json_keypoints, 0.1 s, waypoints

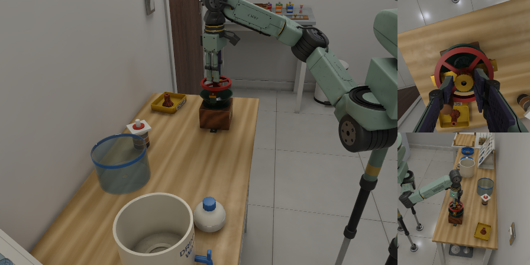R 665 -249 197, -1 0 -100, 34 94 0, 35. Base. Camera 573 771 623, 13 -83 -55, -99 -13 -5
{"arm": {"points": [665.5, -249.2, 317.0, 655.3, -274.9, 197.1, 674.4, -223.0, 197.0]}, "base": [0.0, 0.0, 0.000]}

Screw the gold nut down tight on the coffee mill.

{"arm": {"points": [665.4, -249.0, 317.0, 658.0, -266.8, 197.0, 671.6, -230.9, 197.0]}, "base": [0.0, -0.4, 0.000]}
